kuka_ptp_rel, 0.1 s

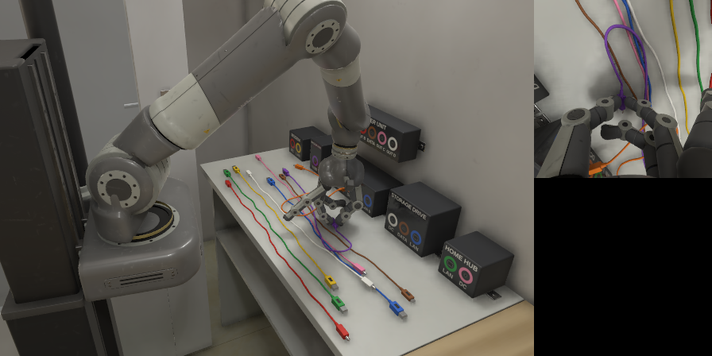R joints 16 45 45 108 -57 58 -128, 531 163 33, -7 -4 -100, -96 26 6, 4, tips 0 -15 176, 30 124 157, 0 12 178, -30 -21 141. Torso joints 702. Camera 123 -699 648, 22 85 -47, 97 -25 0

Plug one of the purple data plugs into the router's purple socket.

PTP_REL {A1 -1.66, A2 -1.69, A3 -1.29, A4 2.15, A5 -2.04, A6 -2.70, A7 4.71}
GRIP(4.1)
